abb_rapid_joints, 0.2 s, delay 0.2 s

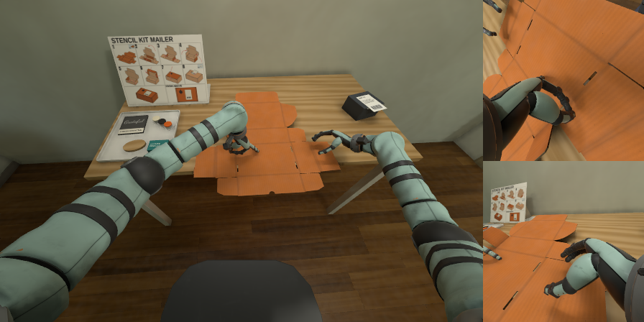R joints 32 43 -6 67 114 -68 16, 582 -301 833, -4 77 -63, 100 6 0, 59, tips 13 3 105, 18 75 106, 3 75 105. L joints 68 14 -47 62 77 -100 -6, 567 30 809, 13 51 -85, -15 86 49, 45, tips 14 -28 104, 17 -34 95, 2 -138 72. Torso joints 223. Base. Head 0 46. Camera 144 2 1337, 58 0 -81, 0 -100 0
T_ROB_R: MoveAbsJ [32.5,42.8,-6.2,67.0,114.0,-68.0,16.1], vmax, fine, tool0;
T_ROB_R: g_MoveTo 59.3;
T_ROB_R: Set_thumb [12.8,3.4,104.6];
T_ROB_R: Set_index [18.1,75.5,105.7];
T_ROB_R: Set_middle [3.4,75.1,105.3];
T_ROB_L: MoveAbsJ [67.9,13.6,-47.1,62.0,77.3,-99.9,-6.3], vmax, fine, tool0;
T_ROB_L: g_MoveTo 45.5;
T_ROB_L: Set_thumb [13.6,-27.6,104.3];
T_ROB_L: Set_index [17.1,-33.5,95.3];
T_ROB_L: Set_middle [2.2,-137.8,72.4];
Set_torso [223.1];
Set_base [0.0,0.0,0.0];
Set_head [-0.1,46.0];

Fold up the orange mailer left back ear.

T_ROB_R: MoveAbsJ [33.1,42.7,-6.3,65.9,114.3,-68.3,15.8], vmax, fine, tool0;
T_ROB_R: g_MoveTo 58.9;
T_ROB_R: Set_thumb [12.6,3.3,104.6];
T_ROB_R: Set_index [18.1,75.6,105.7];
T_ROB_R: Set_middle [3.8,74.8,105.4];
T_ROB_L: MoveAbsJ [71.4,9.1,-50.1,53.1,76.5,-102.8,-6.0], vmax, fine, tool0;
T_ROB_L: g_MoveTo 30.5;
T_ROB_L: Set_thumb [15.7,-32.6,103.0];
T_ROB_L: Set_index [16.5,-30.9,94.4];
T_ROB_L: Set_middle [11.2,-128.0,85.9];
Set_torso [221.9];
Set_base [0.0,-0.1,0.0];
